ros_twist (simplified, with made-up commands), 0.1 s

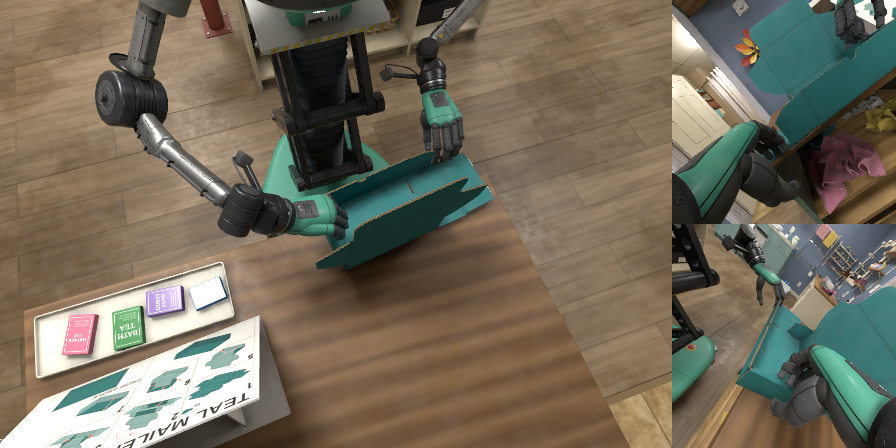R 424 -134 884, 1 9 -100, 0 100 9, 28, tips 15 24 124, 21 70 126, 4 64 121, -12 70 122, -27 72 109. L 305 181 811, 52 -7 -85, -84 9 -53, 46, tips 15 -16 124, 21 -77 125, 4 -78 125, -13 -78 121, -27 -80 109. Base. Camera 700 -198 1598, -35 12 -93, 32 95 1

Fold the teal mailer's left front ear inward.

right_twist: {linear: {x: 0.000, y: 0.000, z: 0.000}, angular: {x: 0.00, y: 0.00, z: 0.00}}
right_gripper: {position: 0.033}
right_thumb: {thumb_x: 0.000, thumb_y: 0.000, thumb_z: 0.000}
right_index: {index_x: 0.000, index_y: 0.000, index_z: 0.000}
right_middle: {middle_x: -0.002, middle_y: 0.010, middle_z: 0.000}
right_ring: {ring_x: 0.000, ring_y: 0.000, ring_z: 0.000}
right_little: {little_x: 0.000, little_y: 0.000, little_z: 0.000}
left_twist: {linear: {x: 0.004, y: -0.010, z: 0.003}, angular: {x: 0.00, y: 0.00, z: 0.00}}
left_gripper: {position: 0.046}
left_thumb: {thumb_x: 0.000, thumb_y: 0.000, thumb_z: 0.000}
left_index: {index_x: 0.000, index_y: 0.000, index_z: 0.000}
left_middle: {middle_x: 0.000, middle_y: 0.000, middle_z: 0.000}
left_ring: {ring_x: 0.000, ring_y: 0.000, ring_z: 0.000}
left_little: {little_x: 0.000, little_y: 0.000, little_z: 0.000}
cmd_vel: {linear: {x: 0.000, y: 0.000}, angular: {z: 0.00}}
